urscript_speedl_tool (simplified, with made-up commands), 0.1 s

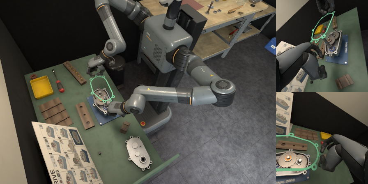R -173 775 640, -1 99 -14, -100 -2 -4, 0, tips 16 33 107, 25 55 109, 6 44 64, -13 42 57. L -34 827 423, 0 100 0, 95 0 -32, 14, tips 17 -25 107, 26 -68 109, 6 -44 75, -13 -40 67. Base. Camera 1807, 8 82 57, 99 -10 0

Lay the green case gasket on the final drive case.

right: speedl(in_tool([-0.020, -0.005, 0.146, 0.00, 0.00, 0.00]), a=5)
right: rq_move(255)
right: set_thumb([0.000, 0.000, 0.000])
right: set_index([0.000, 0.000, 0.000])
right: set_middle([0.000, 0.000, 0.000])
right: set_ring([0.000, 0.000, 0.000])
left: speedl(in_tool([0.000, 0.000, 0.000, 0.00, 0.00, 0.00]), a=5)
left: rq_move(216)
left: set_thumb([0.000, 0.000, 0.000])
left: set_index([0.000, 0.000, 0.000])
left: set_middle([0.000, 0.000, 0.000])
left: set_ring([0.000, 0.000, 0.000])
set_base([0.000, 0.000, 0.00])
